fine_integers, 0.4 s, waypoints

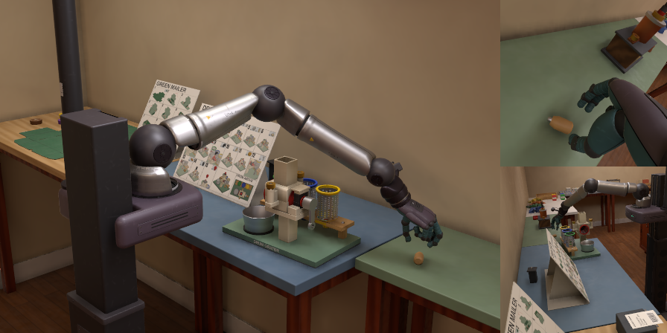R 659 -392 959, 18 11 -98, 44 -90 -2, 44, tips 15 17 124, 24 76 126, 7 76 125, -10 40 66, -21 39 59. Base. Camera -860 -1315 1759, 65 69 -32, 72 -69 0
65929,-39171,95871,-29823,-6849,-3066,4388,1509,1723,12412,2388,7605,12561,655,7615,12502,-954,4013,6571,-2146,3918,5926,0,0,0

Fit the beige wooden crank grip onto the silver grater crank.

67164,-38545,89882,-29937,-7467,-2667,4393,1518,1710,12413,2385,7611,12559,652,7620,12499,-957,4010,6535,-2135,3933,5894,7,18,0
